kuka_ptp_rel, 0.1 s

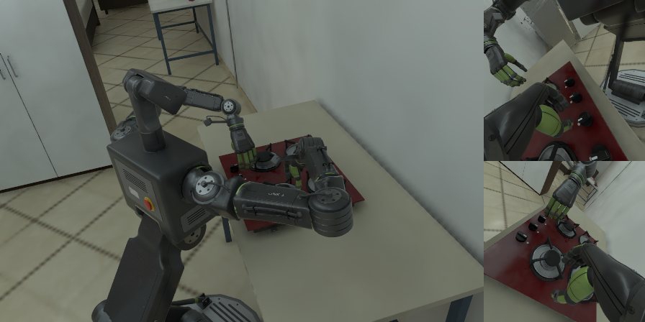R joints 120 75 -118 127 105 -49 -14, 373 -209 163, 0 3 -100, 50 87 2, 61, tips 15 9 124, 21 84 125, 4 85 126, -12 85 122, -28 87 109. L joints 97 37 -103 104 128 -59 -64, 376 51 123, -2 -2 -100, 46 89 -3, 21, tips 15 -29 124, 21 -65 126, 4 -65 125, -13 -64 122, -28 -65 109. Torso joints 398. Base. Camera -432 -902 983, 54 63 -56, 70 -70 -11

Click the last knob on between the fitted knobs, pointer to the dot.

R: PTP_REL {A1 0.03, A2 0.03, A3 0.02, A4 -0.02, A5 0.04, A6 -0.05, A7 -0.06}
R: GRIP(60.5)
L: PTP_REL {A1 0.70, A2 -2.53, A3 1.04, A4 -3.18, A5 1.13, A6 -1.46, A7 0.24}
L: GRIP(58.8)
L: SET_thumb({thumb_x 0.0, thumb_y 4.1, thumb_z 0.1})
L: SET_index({index_x 0.0, index_y -3.9, index_z -0.1})
L: SET_middle({middle_x 0.0, middle_y -3.3, middle_z 0.0})
L: SET_ring({ring_x 0.0, ring_y -3.9, ring_z 0.0})
L: SET_little({little_x 0.2, little_y -3.4, little_z 0.1})
